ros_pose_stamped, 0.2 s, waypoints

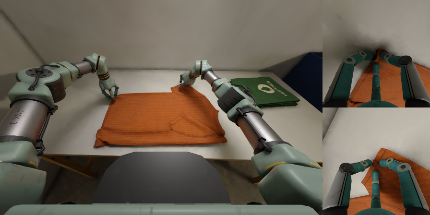R 788 -156 818, 50 25 -83, -74 -37 -56, 23, tips 0 -21 146, 17 8 145, -18 8 145. L 653 325 815, 1 0 -100, 86 -50 1, 21, tips 0 19 146, 16 -9 146, -15 -9 145. Base. Head 0 48. Camera 104 1 1319, 67 0 -74, 0 -100 0
right_pose: {position: {x: 0.7876, y: -0.1564, z: 0.8182}, orientation: {x: -0.814, y: 0.500, z: -0.155, w: 0.251}}
right_gripper: {position: 0.0229}
right_thumb: {thumb_x: 0.0000, thumb_y: -0.0206, thumb_z: 0.1463}
right_index: {index_x: 0.0168, index_y: 0.0078, index_z: 0.1454}
right_middle: {middle_x: -0.0176, middle_y: 0.0080, middle_z: 0.1452}
left_pose: {position: {x: 0.6528, y: 0.3255, z: 0.8152}, orientation: {x: 0.867, y: 0.498, z: 0.003, w: 0.003}}
left_gripper: {position: 0.0206}
left_thumb: {thumb_x: 0.0000, thumb_y: 0.0187, thumb_z: 0.1459}
left_index: {index_x: 0.0162, index_y: -0.0093, index_z: 0.1460}
left_middle: {middle_x: -0.0149, middle_y: -0.0093, middle_z: 0.1454}
base: {forward: 0.0000, left: 0.0000, turn_left: 0.000}
head: {pan: 0.001, tilt: 0.836}

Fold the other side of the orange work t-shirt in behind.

right_pose: {position: {x: 0.7873, y: -0.1572, z: 0.8152}, orientation: {x: -0.814, y: 0.501, z: -0.154, w: 0.250}}
right_gripper: {position: 0.0213}
right_thumb: {thumb_x: 0.0000, thumb_y: -0.0196, thumb_z: 0.1463}
right_index: {index_x: 0.0168, index_y: 0.0098, index_z: 0.1464}
right_middle: {middle_x: -0.0176, middle_y: 0.0100, middle_z: 0.1462}
left_pose: {position: {x: 0.6527, y: 0.3245, z: 0.8107}, orientation: {x: 0.868, y: 0.497, z: 0.001, w: 0.000}}
left_gripper: {position: 0.0010}
left_thumb: {thumb_x: 0.0000, thumb_y: 0.0097, thumb_z: 0.1418}
left_index: {index_x: 0.0052, index_y: -0.0033, index_z: 0.1400}
left_middle: {middle_x: -0.0059, middle_y: -0.0033, middle_z: 0.1404}
base: {forward: 0.0002, left: 0.0000, turn_left: 0.000}
head: {pan: -0.001, tilt: 0.836}
